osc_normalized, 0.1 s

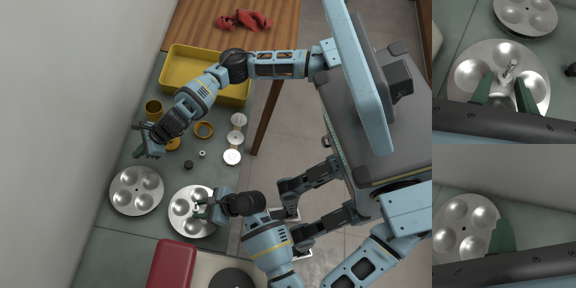R 730 -154 86, 64 4 -77, 9 -100 2, 0. L 552 55 50, 66 -25 -71, -36 -93 0, 37. Base. Camera 627 397 1107, -14 -47 -87, -98 18 6

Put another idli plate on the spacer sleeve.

[0.005, -0.004, 0.001, 0.000, 0.000, 0.000, 1.00, 0.000, 0.000, 0.056, 0.000, 0.000, 0.000, 0.33, 0.000, 0.000, 0.000]
